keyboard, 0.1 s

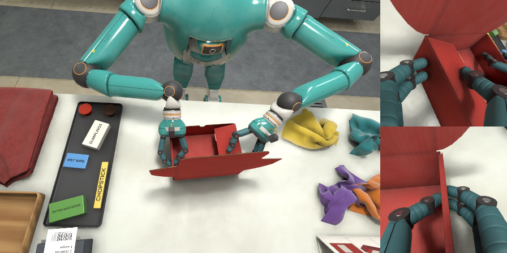R -9 702 205, 4 57 -82, -100 -2 -6, 0, tips 0 -9 143, 12 9 145, -12 9 146. L 209 676 228, -63 52 -58, -77 -48 41, 50, tips 0 34 145, 12 -33 146, -12 -33 147. Base. Camera 742, 6 90 43, 100 -7 0

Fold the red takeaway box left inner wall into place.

L> d1 f1 w1 k1 q2 l2 x10
